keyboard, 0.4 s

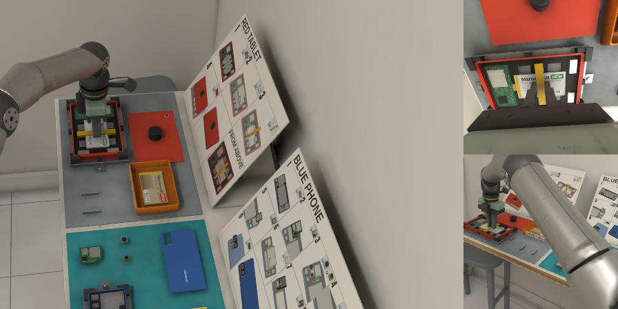R -228 1210 1296, 0 100 0, 21 0 -98, 15. Base. Camera 2106, 7 70 71, 100 -9 0

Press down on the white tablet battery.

> r8 x15
